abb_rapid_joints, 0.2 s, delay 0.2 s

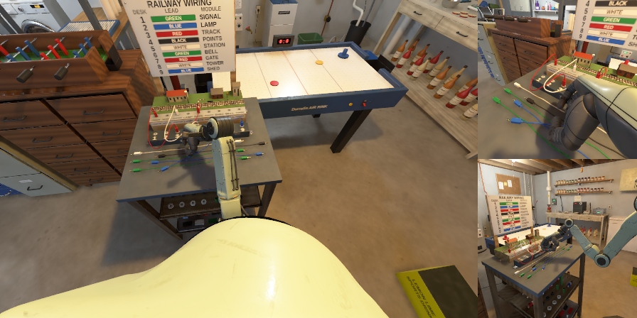R joints -20 20 115 32 -98 12, 525 333 71, -28 41 -87, 83 56 0, 10, tips 22 35 129, 23 77 131, 8 53 90, -13 49 79. Torso joints 548. Base. Camera 101 15 668, 57 12 -81, 20 -98 0
MoveAbsJ [-20.5,20.3,115.0,32.2,-98.3,12.5], vmax, fine, tool0;
g_MoveTo 10.5;
Set_thumb [22.1,35.3,128.5];
Set_index [23.3,77.2,130.9];
Set_middle [8.2,52.6,89.6];
Set_ring [-13.4,48.6,79.4];
Set_torso [548.1];
Set_base [0.0,0.0,0.0];

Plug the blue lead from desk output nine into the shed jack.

MoveAbsJ [-29.5,15.6,116.4,26.7,-92.4,16.2], vmax, fine, tool0;
g_MoveTo 10.7;
Set_thumb [22.1,35.4,128.5];
Set_index [22.7,77.4,130.1];
Set_middle [8.2,52.8,89.0];
Set_ring [-13.4,48.0,78.8];
Set_base [-0.1,0.0,0.0];
